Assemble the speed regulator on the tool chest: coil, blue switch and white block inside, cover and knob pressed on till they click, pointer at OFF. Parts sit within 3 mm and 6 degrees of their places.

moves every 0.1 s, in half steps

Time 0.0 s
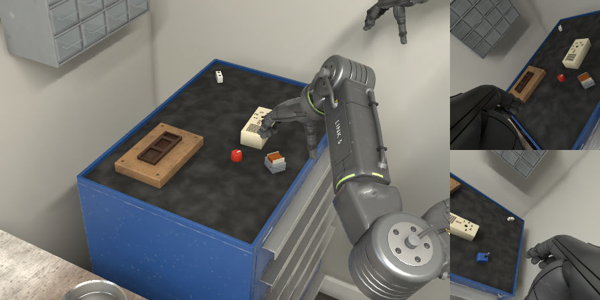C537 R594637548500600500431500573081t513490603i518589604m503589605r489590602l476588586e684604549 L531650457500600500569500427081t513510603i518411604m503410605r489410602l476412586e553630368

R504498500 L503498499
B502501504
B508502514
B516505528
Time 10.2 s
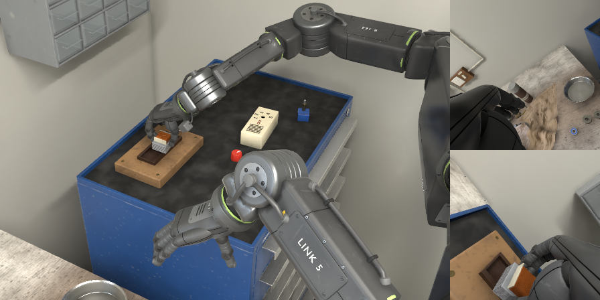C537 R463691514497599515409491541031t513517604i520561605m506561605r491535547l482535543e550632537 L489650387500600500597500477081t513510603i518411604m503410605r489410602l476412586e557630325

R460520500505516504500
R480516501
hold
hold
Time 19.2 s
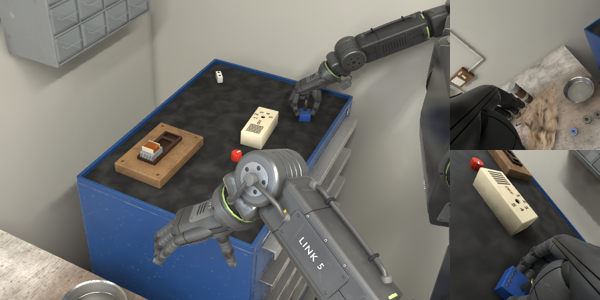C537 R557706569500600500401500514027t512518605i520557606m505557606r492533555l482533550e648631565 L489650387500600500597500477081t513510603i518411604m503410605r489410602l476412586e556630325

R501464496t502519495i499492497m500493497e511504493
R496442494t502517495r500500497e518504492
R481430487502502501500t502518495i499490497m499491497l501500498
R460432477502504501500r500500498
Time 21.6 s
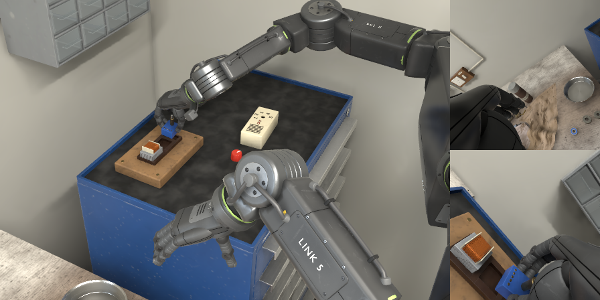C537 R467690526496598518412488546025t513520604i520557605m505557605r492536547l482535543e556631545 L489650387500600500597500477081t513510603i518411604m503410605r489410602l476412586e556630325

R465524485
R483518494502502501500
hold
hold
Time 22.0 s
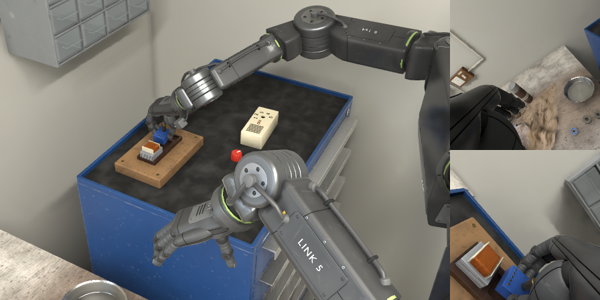C537 R464693524496598519412488547025t513520604i520557605m505557605r492536547l482535543e552633540 L489650387500600500597500477081t513510603i518411604m503410605r489410602l476412586e556630325

R503500503
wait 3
R503498503
hold
hold
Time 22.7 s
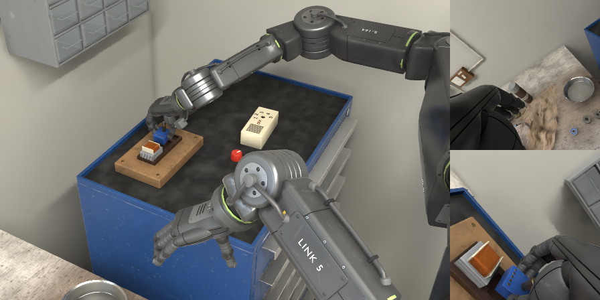C537 R464693525496598519412488546025t513520604i520557605m505557605r492536547l482535543e553634540 L489650387500600500597500477081t513510603i518411604m503410605r489410602l476412586e556630325

hold
R503508503499500502500
R501516503
R501518503
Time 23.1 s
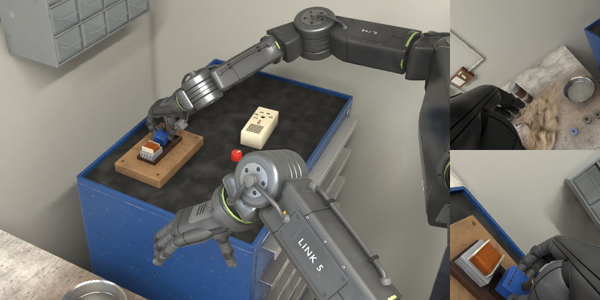C537 R464694525496598519412487547025t513520604i520557605m505557605r492536547l482535543e553634540 L489650387500600500597500477081t513510603i518411604m503410605r489410602l476412586e556630325

R502514501
R501508496
R502506494499500502500
R504502495491500507500
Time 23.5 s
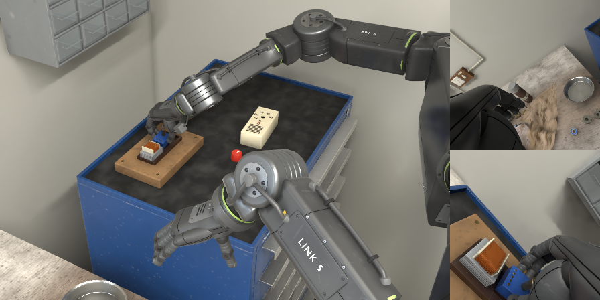C537 R463696524495598518412487547025t513520604i520557605m505557605r492536547l482535543e552635539 L489650387500600500597500477081t513510603i518411604m503410605r489410602l476412586e556630325

R508502501481500512500e519502524
R513502505478500513500
R514504507479500510500
R508504507481500493500
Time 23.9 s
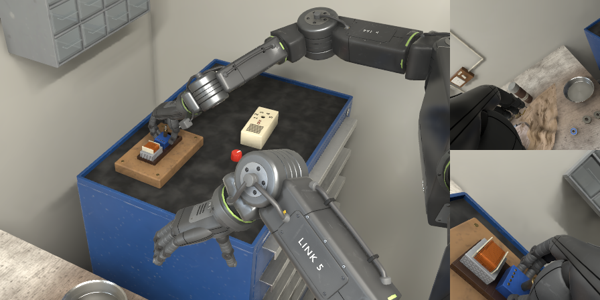C537 R465697525489599508413487548025t513520604i520557605m505557605r492536547l482535543e555636543 L489650387500600500597500477081t513510603i518411604m503410605r489410602l476412586e556630325

R502506507480500480500t500513497i499492498m500493498
R498508506483500477500t500504499i499497499m500498499
R499508504t500499500i500501500m500501500
Rt500498500
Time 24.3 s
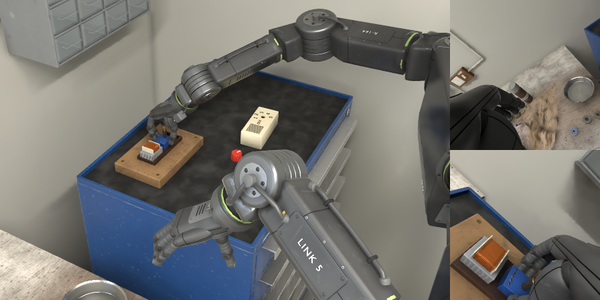C537 R464698525500600500413500549028t513519604i520559605m505559605r492536547l482535543e554636542 L489650387500600500597500477081t513510603i518411604m503410605r489410602l476412586e556630325

Rt500498500i500501500m500501500
R504500501t500498500i500502500m500502500
Rt500495500i500506500m500506500r500499501l500500501
Rt500493500i500508500m500508500r500498503
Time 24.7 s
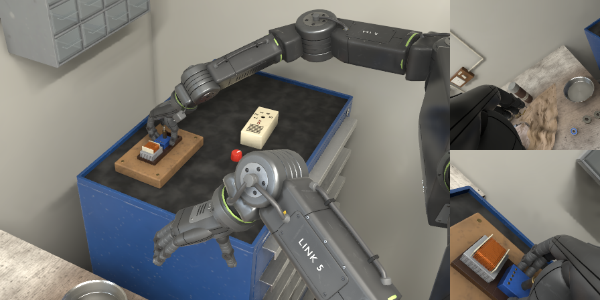C537 R464698525500600499413500549035t513515604i520563605m505563605r492535547l482535543e554636542 L489650387500600500597500477081t513510603i518411604m503410605r489410602l476412586e556630325

Rr500499505l500498504
Rl500499503
Rr500500502l501499505
R504492501r500500502l501499503
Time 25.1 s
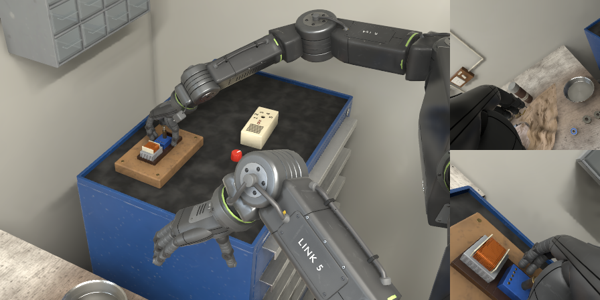C537 R464699525500600499413500549045t513511604i520568605m505568605r492534552l482533548e554636542 L489650387500600500597500477081t513510603i518411604m503410605r489410602l476412586e556630325

R504484501
R509474516499504502500r500500502l500500501
R518466539497510501500l500500501
R529466566497518503500r500500502l500500501e527480536
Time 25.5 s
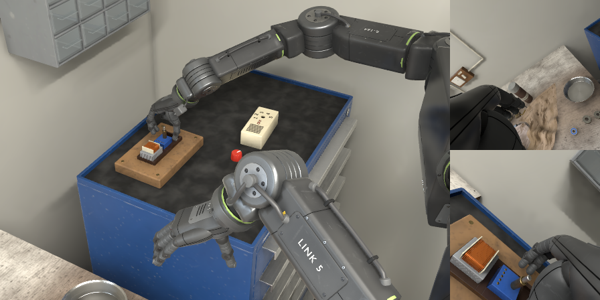C537 R465695528499600499414500551045t513510604i520568605m505568605r492534554l482533549e555635543 L489650387500600500597500477081t513510603i518411604m503410605r489410602l476412586e556630325

R535472583495522502500e536482541
R542480601494528504500t500496500i500504500m500504500e543486546 Le497498501
R546490617494532504500e549492548
R551496629494534504500
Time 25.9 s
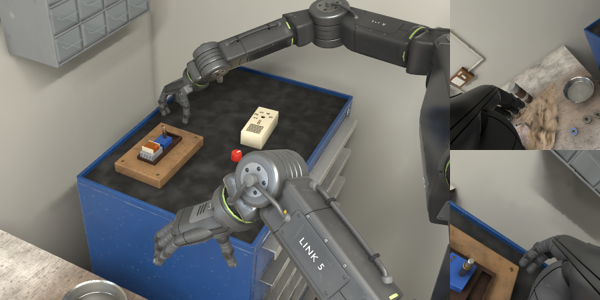C537 R471692544497600496423500563051t513507604i520571605m505571605r492534555l482533550e562632551 L489650387500600500597500477081t513510603i518411604m503410605r489410602l476412586e557629325

R552496638494536504500
R550498642493538506500
R550498642495538507500
R553498641495538507500
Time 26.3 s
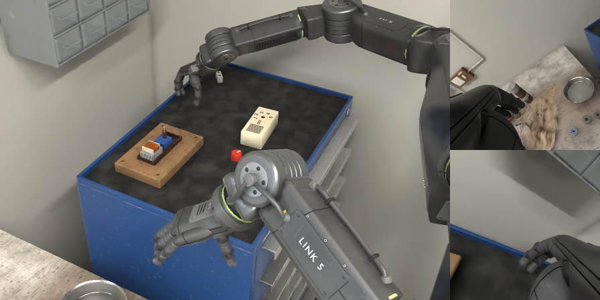C537 R479692566493600494437500578052t513507604i520571605m505572605r492534555l482533550e571633558 L489650387500600500597500477081t513510603i518411604m503410605r489410602l476412586e557630325

R557498636495538507500e541500528
R557500636495538507500e539500523
R557502634497538508500e534502519
R554504633497538508500e521506512
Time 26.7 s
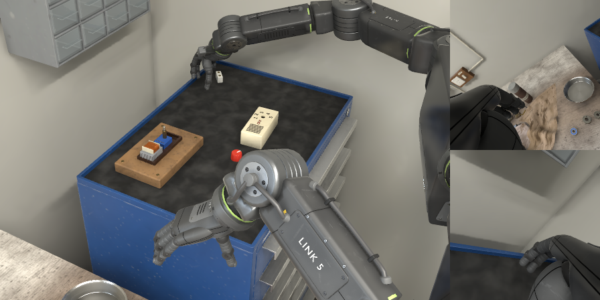C537 R487692588487599493455501589052t513507604i520572605m505572605r492534555l482533550e578633563 L489650387500600500597500477081t513510603i518411604m503410605r489410602l476412586e556630325

R552508626499536508500
R548510613500534506500
R544510601500530506500
R540512589500526504500
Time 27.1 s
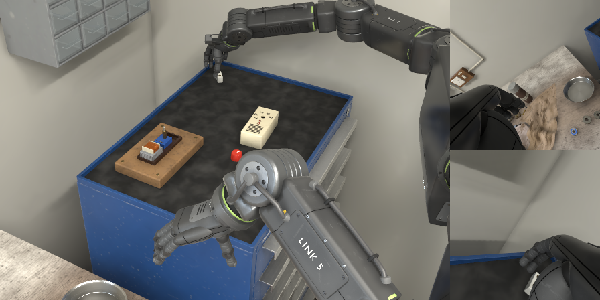C537 R494694606483598494471501596052t513507604i520572605m505572605r492534555l482533550e580635564 L489650387500600500597500477081t513510603i518411604m503410605r489410602l476412586e556630325

R537514584500524504500
R533520574500520504500
R527528559500518504500
R520528539
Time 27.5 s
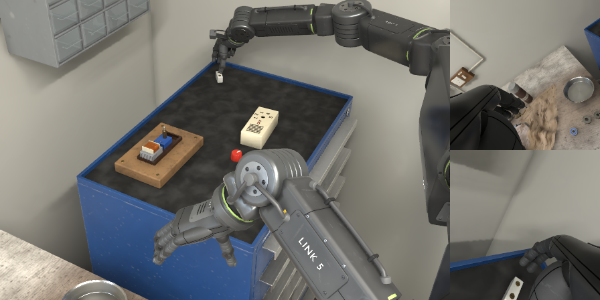C537 R498697618480598496482500598052t513507604i520572605m505572605r492534555l482533550e579638563 L489650387500600500597500477081t513510603i518411604m503410605r489410602l476412586e556630325

hold
hold
R504502501500502500500
hold
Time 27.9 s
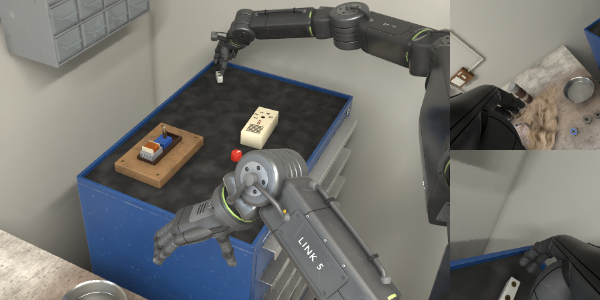C537 R499699620479598496484500599052t513507604i520572605m505572605r492534555l482533550e578639562 L489650387500600500597500477081t513510603i518411604m503410605r489410602l476412586e556630325

hold
hold
R501512498
R499526497502498501500t500504500i500497500m500497500
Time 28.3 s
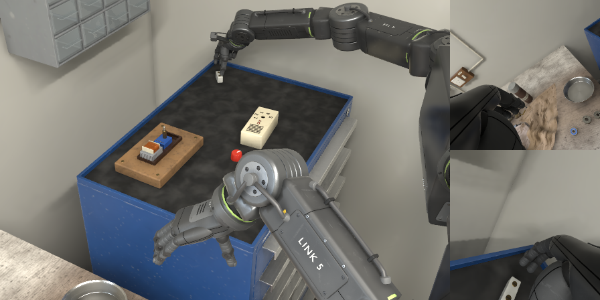C537 R499700620480598496484500599052t513507604i520571605m505572605r492534555l482533550e577640562 L489650387500600500597500477081t513510603i518411604m503410605r489410602l476412586e556630325

R498538495t500506500i500495500m500495500
R500538496
R501526496t500505500i500495500m500495500
R501512498t500504500i500495500m500495500
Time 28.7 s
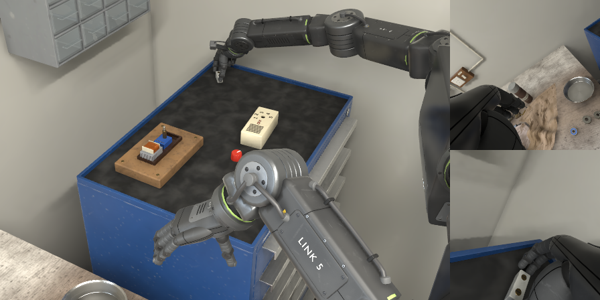C537 R499706619479598497483500599040t513513604i520566605m505566605r492534555l482533550e575643560 L489650387500600500597500477081t513510603i518411604m503410605r489410602l476412586e556630325

R503504499t500504500i500495500m500495500
Rt500504500i500495500m500495500
Rt500499500i500497500m500495500
Rt500504499m500498499
Rt500510498i499497499m500497498r500500498l500500498
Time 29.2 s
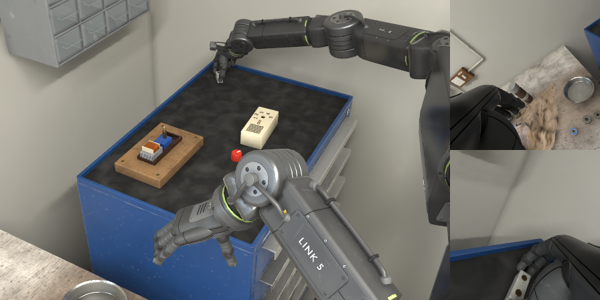C537 R498706619479598497483500599035t513514604i520562605m505562605r492534555l482533550e575643559 L489650387500600500597500477081t513510603i518411604m503410605r489410602l476412586e556630325

Rt501516497i499495499m500496498
R501498496t501514498r500500498l501500498
Rt501514498i499493499m500493499r500500498l501501498
Rt501513498r500500498
R503498497r500500498l500500498
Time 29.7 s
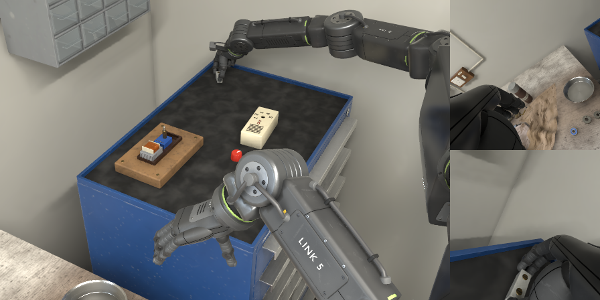C537 R498706619479598497483500599033t513516604i520562605m505562605r492534552l483534546e575643559 L489650387500600500597500477081t513510603i518411604m503410605r489410602l476412586e556630325

Rr500500498l500500498
hold
Rr500500498l500500498
R503492497
R504480495r499500498l500501498
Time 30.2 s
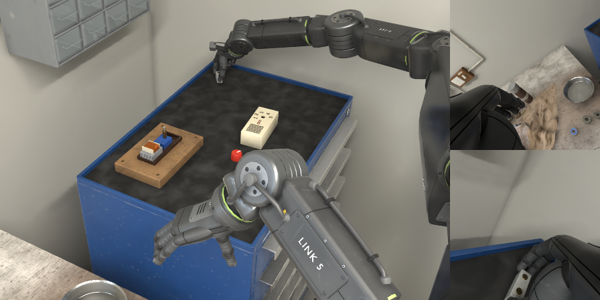C537 R498706619479598497483500599031t513517604i520559605m505563606r492534549l482533544e575643559 L489650387500600500597500477081t513510603i518411604m503410605r489410602l476412586e556630325

R500462487500498500500t500514498i499492499m500492498r499501498
R495444473501492503500i500495499m500490497e523462523
R486436450501486503500
R479440429502480505500t500512497i500496499m500491497r500501499l500501500
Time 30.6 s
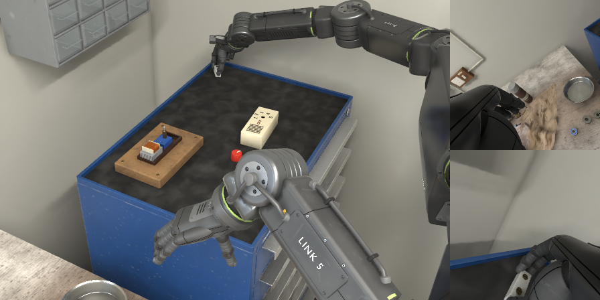C537 R497698615479598497479498598031t513517605i520558605m505562606r491535548l482534543e579638563 L489650387500600500597500477081t513510603i518411604m503410605r489410602l476412586e556630325

R474452409502474507500t500514497i499496499m500490497
R468462395502468507500
R463472380501464509500
R457480367501460509500
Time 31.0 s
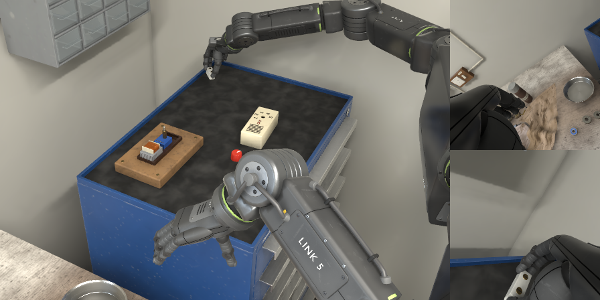C537 R491692598476597495463496593030t513517604i520557605m505562605r491536547l482535543e584635566 L489650387500600500597500477081t513510603i518411604m503410605r489410602l476412586e556630325

R454486358500458511500e502494501
R451492354500456513500e491496497
R451494354500456513500 Le498496499
R451498354500454513500
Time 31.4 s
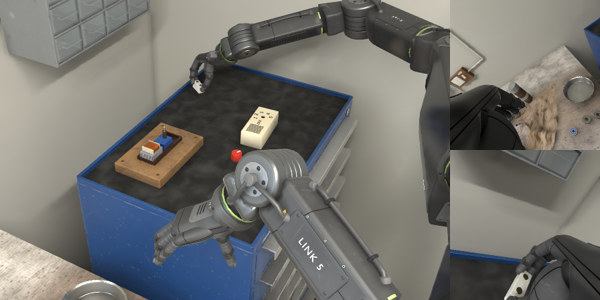C537 R483691576471595489443492582030t513517604i520556605m504562605r491536547l482535543e584634566 L489650387501600500597500477081t513510603i518411604m503410605r489410602l476412586e556630325

R453500355498454512500
R454504353498454512500
R456504360496456511500
R457502367496460511500
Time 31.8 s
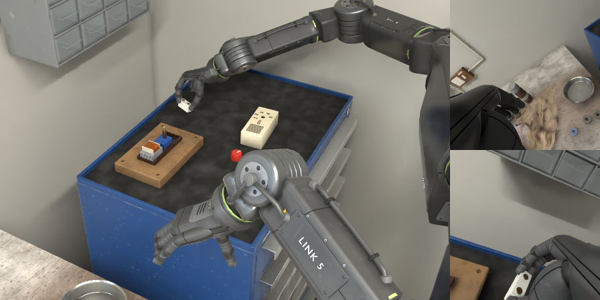C537 R476691553469593481426489566029t513517604i520556605m504562605r491536547l482535543e580636563 L489650387500600500597500477081t513510603i518411604m503410605r489410602l476412586e557630325

R462500382497464509500t499514497i500499500e460510477
R467502394497468509500e460508475
R473506411495474507500
R479516435496480505500
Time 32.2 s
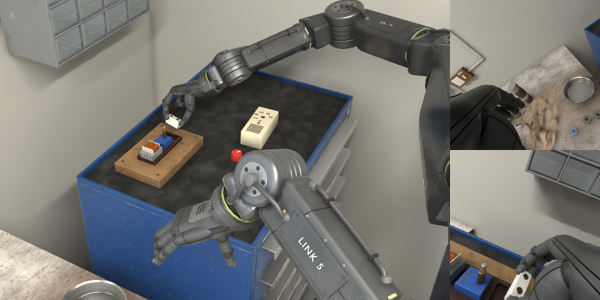C537 R470692536469592474416486553029t513517604i520556605m505563606r491536547l482535543e574637560 L489650387500600500597500477081t513510603i518411604m503410605r489410602l476412586e557630325

R488520457
R496516477499492502500
hold
hold
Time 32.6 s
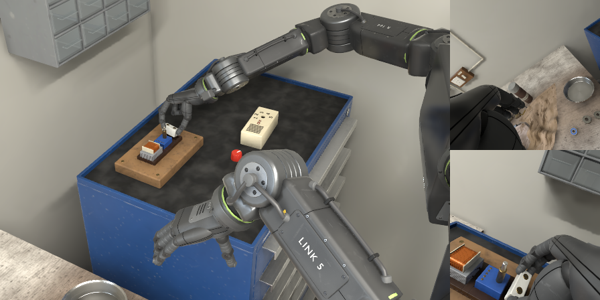C537 R469695532470591472414486549029t513517604i520556605m505563606r491536547l482535543e571639558 L489650387500600500597500477081t513510603i518411604m503410605r489410602l476412586e557629325

hold
R502498501
hold
R501498503506496500500
R503498503511492498500
R503502503511494498500
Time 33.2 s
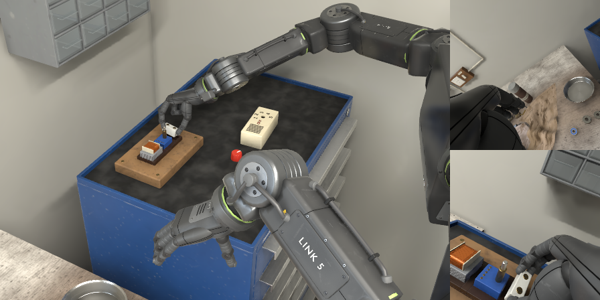C537 R469695532471592475413485546029t513517604i520556605m505563606r491536547l482535543e571639558 L489650387500600500597500477081t513510603i518411604m503410605r489410602l476412586e557629325

R503506503
R502510501
R504510501
R505506504
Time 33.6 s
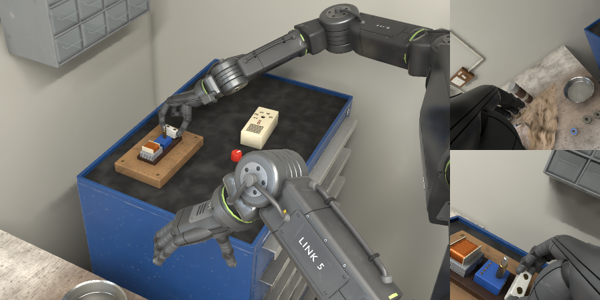C537 R469696532471593477412484545029t513517604i520556605m505563606r491536547l482535543e571639557 L489650387500600500597500477081t513510603i518411604m503410605r489410602l476412586e557629325

R508502507503500499500
R505500504514500492500
R503500497527500484500
R502500490530500483500t498513497m501489497
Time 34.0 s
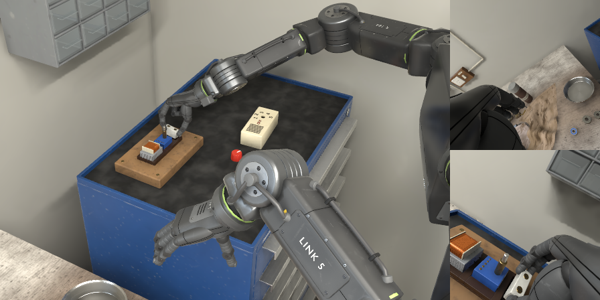C537 R469697533476596484412485544029t514518604i520556605m505563606r491536547l482535543e570638557 L489650387500600500597500477081t513510603i518411604m503410605r489410602l476412586e557629325

R502502488525500484500
R500504494509498480500e470482478
R496506499496498475500t498509498m500492498
R495506502490500479500t500503499i499500500m500497499
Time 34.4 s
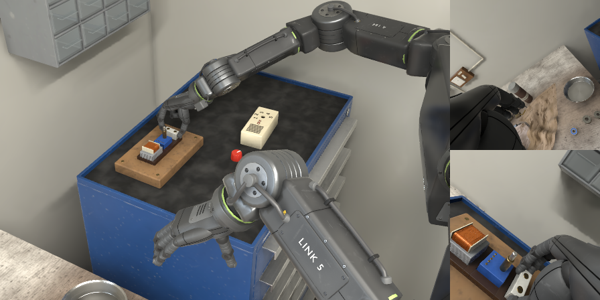C537 R469698532487599489410493543029t513518604i520556605m505564606r491536547l482535543e565636554 L489650387500600500597500477081t513510603i518411604m503410605r489410602l476412586e557630325

R497506503492500486500t501499500i500501500m499500500
R499504502t501499500i500502500m500501500
R502502501t501498500i500503500m500502500
Rt500498500i500503500m500503500
